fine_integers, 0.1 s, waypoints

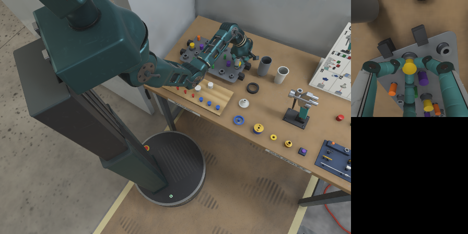R 585 108 45, 0 0 -100, -91 40 0, 17, tips 0 -17 151, 15 9 151, -14 8 151. Base. Camera 44 -425 981, 11 43 -90, 86 -49 -13
58534,10804,4478,17148,-26312,29,1727,0,-1715,15104,1501,867,15129,-1414,816,15118,0,0,0

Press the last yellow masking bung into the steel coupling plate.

58527,10811,4725,17356,-26232,22,1791,0,975,13506,-1808,-1038,12508,1875,-1078,12514,-29,-1,-13
